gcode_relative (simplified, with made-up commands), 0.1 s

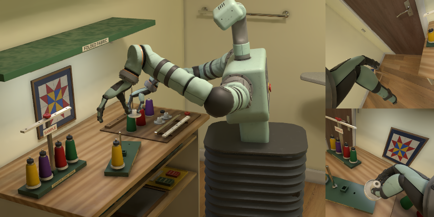R 513 -75 183, 6 49 -87, 99 -11 0, 16, tips 13 25 104, 18 55 105, 4 54 106. L 409 522 394, 0 0 -100, -71 -71 0, 81, tips 13 10 103, 18 -89 104, 3 -90 105. Base. Camera -64 1917 948, 21 -92 -34, -98 -21 -3

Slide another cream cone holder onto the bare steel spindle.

T1 G91 G1 X2.5 Y22.5 Z2.0 A0.2 B0.1 C3.5 S1.4
